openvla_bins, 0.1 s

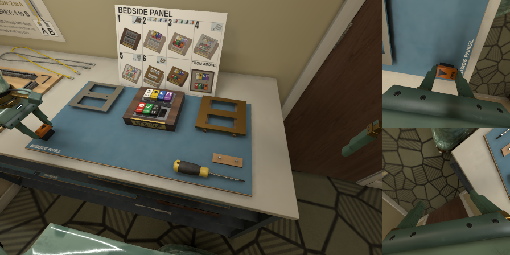R 383 76 333, -1 61 79, -82 -46 35, 110. L -485 5 535, 1 62 79, -24 76 -60, 44. Base. Head 12 52. Camera 473, 0 -62 -79

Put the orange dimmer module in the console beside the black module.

128 128 128 128 128 128 255 128 125 124 128 128 128 84 128 128 128 128 128
